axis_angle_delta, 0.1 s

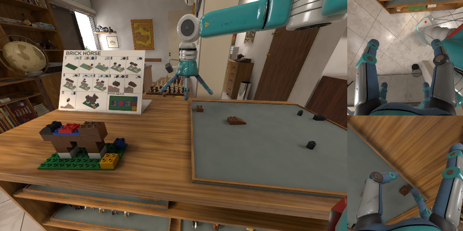R 508 -365 939, 1 1 -100, 79 -62 1, 43, tips 0 -28 123, 96 0 109, 0 28 123, -97 0 108. L 306 326 1308, -1 0 -100, 0 -100 0, 126, tips 0 73 123, 73 0 123, 0 -73 123, -73 0 123. Base. Head -35 28. Camera 151 -53 1093, 72 -51 -46, -58 -82 0

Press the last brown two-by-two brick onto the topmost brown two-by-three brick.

right position: 0.5 -5.1 -0.5; rotation: 0.16 0.41 -0.90 0.4; gripper: 4.3; thumb: 0.0 0.0 0.0; index: -0.1 0.0 0.0; middle: 0.0 0.1 0.0; ring: 0.0 0.0 0.0
base: 0.0 0.0 0.0
head: 0.1 0.0
